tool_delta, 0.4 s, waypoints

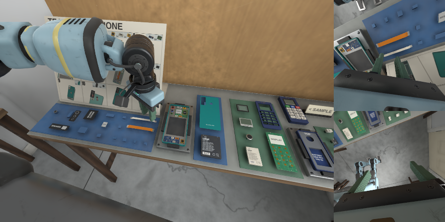R 433 129 -50, 0 100 0, 96 0 -28, 110. L -62 369 296, 0 100 -1, -71 1 70, 31. Base. Head 16 50. Camera 415, 0 77 64, 100 0 0

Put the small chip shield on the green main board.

R500500500500500500500 L587577500499501581500 B500500500
